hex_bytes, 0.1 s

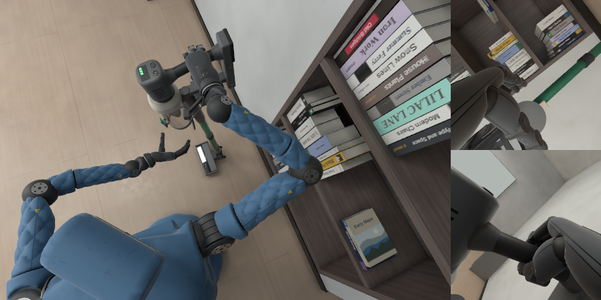R -53 604 472, -17 71 68, -35 -69 64, 4, tips 15 33 121, 24 53 123, 6 53 121, -13 53 119. L -145 1000 358, 30 12 95, -94 -14 31, 96, tips 17 13 122, 29 -106 123, 6 -107 125, -18 -107 121. Camera 1776, 8 95 30, 100 -8 0

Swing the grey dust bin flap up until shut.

80C80C7FA800800800FFF800800800800800800800800800800800800804801801800800800000800800800800800800800800800800800800
